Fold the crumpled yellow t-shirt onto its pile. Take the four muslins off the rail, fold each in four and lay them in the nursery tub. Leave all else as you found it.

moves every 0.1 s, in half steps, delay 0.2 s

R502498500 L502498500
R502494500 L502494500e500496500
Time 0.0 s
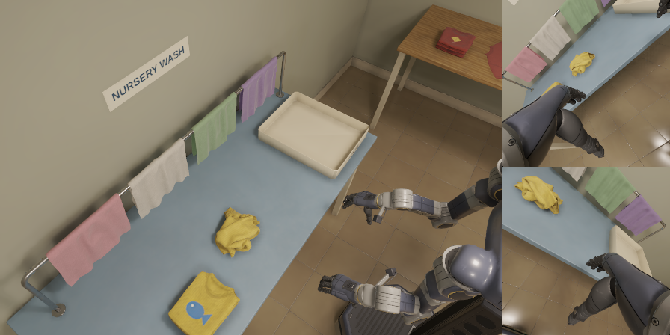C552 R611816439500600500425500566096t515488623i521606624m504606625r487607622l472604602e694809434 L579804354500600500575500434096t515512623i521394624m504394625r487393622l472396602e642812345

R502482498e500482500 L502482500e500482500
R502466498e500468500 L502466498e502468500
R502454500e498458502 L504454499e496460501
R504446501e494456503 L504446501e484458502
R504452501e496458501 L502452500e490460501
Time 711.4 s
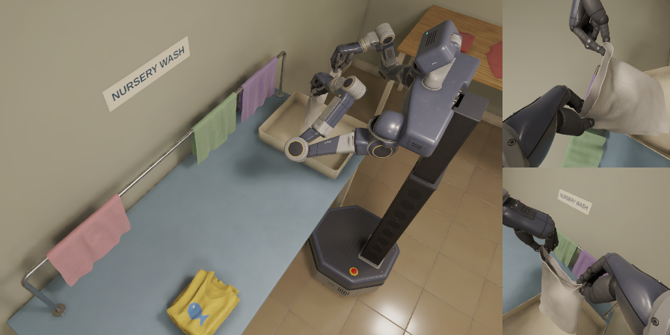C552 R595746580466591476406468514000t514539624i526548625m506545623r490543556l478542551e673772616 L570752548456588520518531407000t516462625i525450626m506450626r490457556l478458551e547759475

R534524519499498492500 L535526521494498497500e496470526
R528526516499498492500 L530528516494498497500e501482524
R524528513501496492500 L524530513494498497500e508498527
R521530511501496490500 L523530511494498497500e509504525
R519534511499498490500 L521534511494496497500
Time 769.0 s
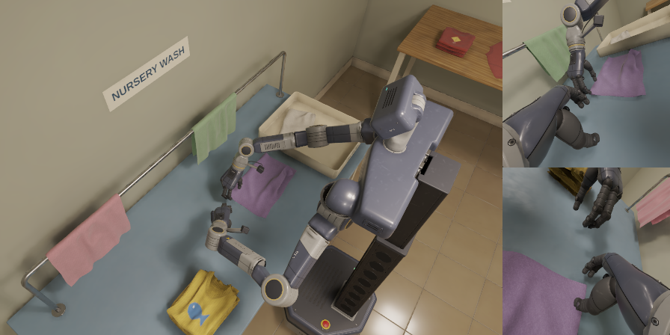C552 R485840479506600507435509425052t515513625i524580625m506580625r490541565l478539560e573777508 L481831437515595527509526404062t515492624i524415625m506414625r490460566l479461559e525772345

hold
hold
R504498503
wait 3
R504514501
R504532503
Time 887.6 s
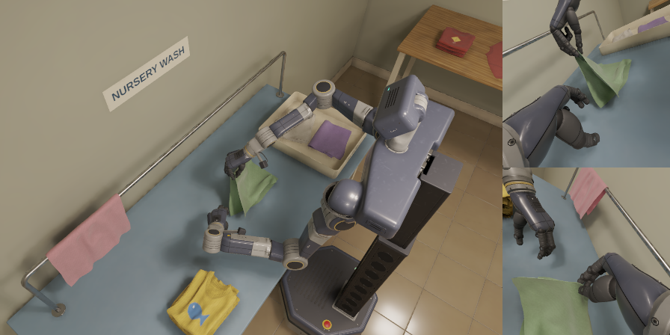C552 R485806477490599499402490482000t515538626i525550626m506553627r490543556l478542551e576742533 L478831435515595527511526404062t515492625i524414625m507415625r490460566l478460559e544805389

R504498499499510510500
R504500499497506506500
hold
hold
R502498500
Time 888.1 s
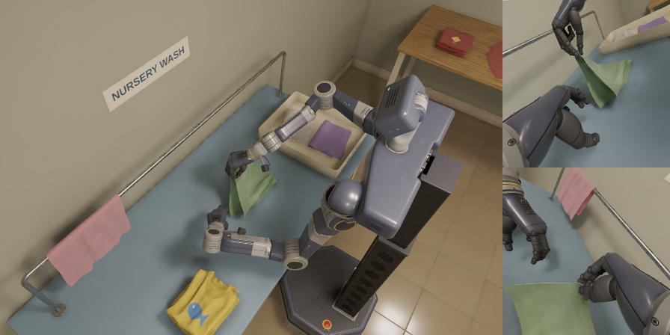C552 R485807477483598498402483490000t515538626i525550626m506553627r490543556l478542551e577743533 L478831435515595527511526404062t515492625i524414625m507415625r490460566l478460559e544805389

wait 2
L502496502498498498500m500499500
L493490507495492489500t500509500i500492500m500491500
L484482514495486481500t500517499i500483500m500483500
L484482516493482477500t500518498i500482499m500482500
L488484516491480475500
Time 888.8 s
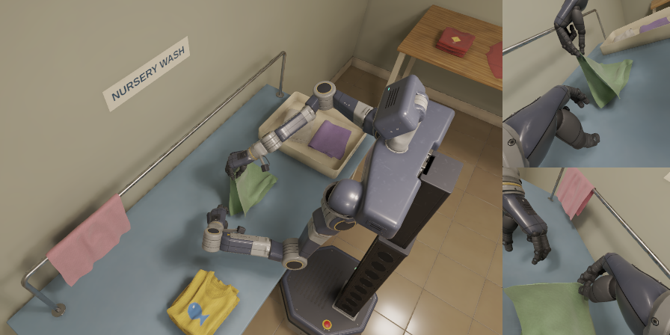C552 R485806477483598498402483490000t515538626i525550626m506553627r490543556l478542551e577743533 L477830436520595526516523404073t515497625i524409626m507409625r490460566l478460559e540804390

L490486517491480475500
L494488517493480477500t500502500
L496492516493480477500
L498494514493482475500
L502496514493482475500
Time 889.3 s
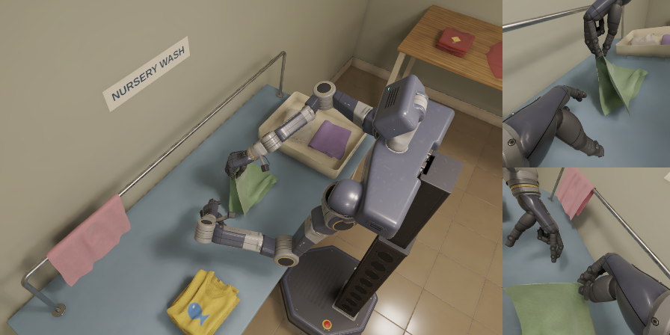C552 R485807477483599498402483490000t515538626i525550626m506553627r490543556l478542551e577743533 L474826441537589525538509408096t515512623i524394624m507394625r490460566l478460559e535801391

L504498515491480477500
L506498515491480477500
L510498516493482477500
L514502518495484477500
L519506521497484477500
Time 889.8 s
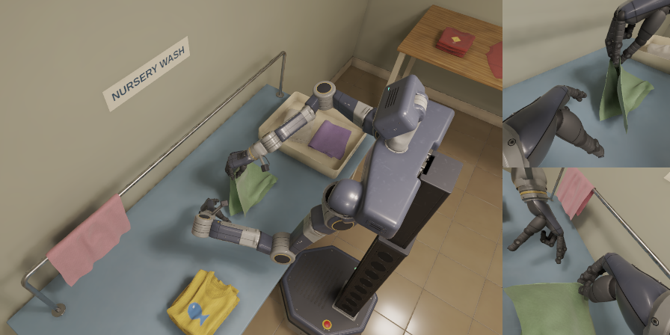C552 R485807477483599498402483490000t515538626i525550626m506553627r490543556l478542551e577743533 L475826445553580527554491417096t515512623i524394624m507394625r490460566l478460559e533800393

L527512524499484480500
L533516527500486482500
L535518525500488484500
L533516521502492488500
L528518518
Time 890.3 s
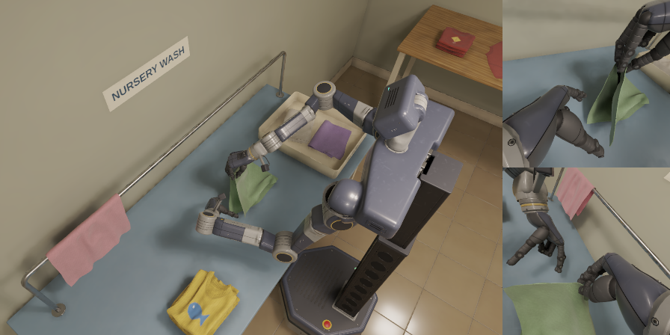C552 R485807477483599498402483490000t515538626i525550626m506553627r490543556l478542551e577743533 L481828452564569534563478425096t515512623i524394624m507394625r490460566l478460559e538803395

L524518515
L524518513
L525520511
L523522507
L520522505
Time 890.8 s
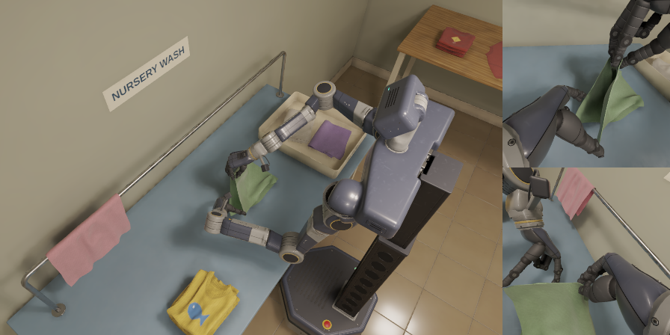C552 R485807477483599498402483490000t515538626i525550626m506553627r490543556l478542551e577743533 L488834456566566536564476427096t515512623i524394624m507394625r490460566l478460559e544805395

L512512504
hold
hold
hold
Lt500496501i500504501m500504500
Li500505501m500505500
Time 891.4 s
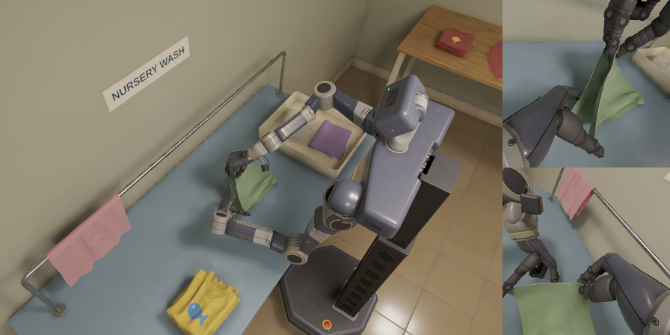C552 R485807477483599498402483490000t515538626i525550626m506553627r490543556l478542551e577743533 L491837458566566536564476427096t515512623i524394624m507394625r490460566l478460559e546806395

Lt500496501i500506501m500505500
Lt500493500i500506500m500505500
Lm500505500
Lt500495500i500504500m500505500
Lt500494500i500505500m500505500
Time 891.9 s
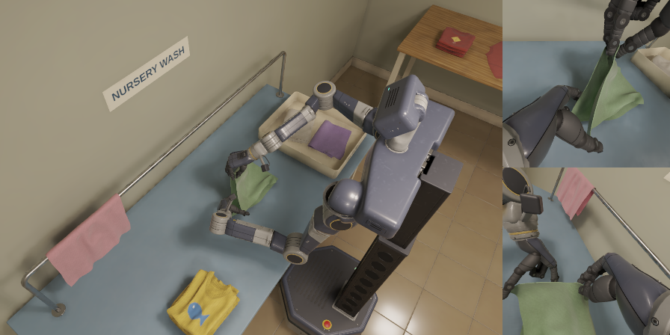C552 R485807477483598498402483490000t515538626i525550626m506553627r490543556l478542551e577743533 L491837458566566536564476427085t515503624i523404625m507402625r490460566l478460559e546806395

Lt500494500i500505500m500505500
Lt500494500i500504500m500505500
Lt500494500i500505500m500505500
Lt500495500i500505500m500505500
Lt500495500i500505500m500505500
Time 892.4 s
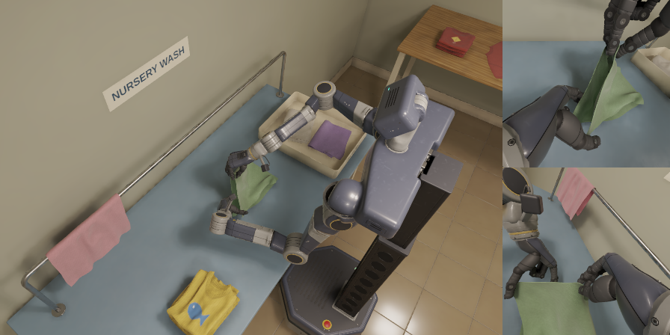C552 R485807477483598498402483490000t515538626i525550626m506553627r490543556l478542551e577743533 L491837458566566536564476427069t515495624i523411625m507410625r490460566l478460559e546806395

Lt500495500i500505500m500505500
Lt500495500i500505500m500505500
Lt500496500i500505500m500505500
Lt500496500i500505500m500505500
Lt500496500i500505500m500505500
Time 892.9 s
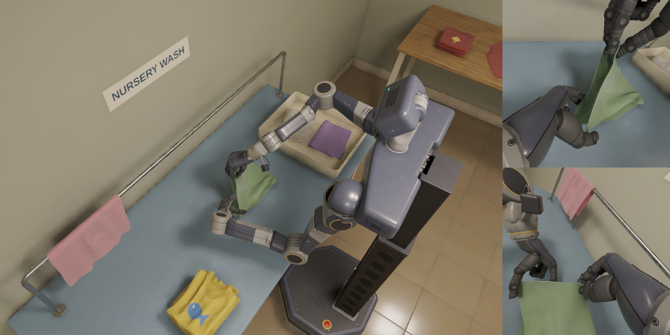C552 R485807477483598498402483490000t515538626i525550626m506553627r490543556l478542551e577743533 L491837458566566536564476427053t515487624i523419625m507418625r490460566l478460559e546806395

Lt500496500i500505500m500505500
Lt500496500i500505500m500505500
Lt500496500i500505500m500505500
Lt500496500i500505500m500505500
Lt500496500i500505500m500505500
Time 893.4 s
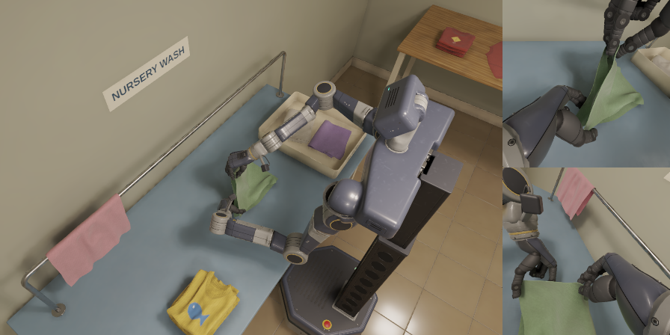C552 R485807477483598498402483490000t515538626i525550626m506553627r490543556l478542551e577743533 L491837458566566536564476427040t515481624i523427625m506426625r490460566l478460559e546806395

Lt500496500i500505500m500505500
Lt500496500i500505500m500505500
Lt500496500i500505500m500505500
Lt500496500i500505500m500505500
Lt500496500i500505500m500505500
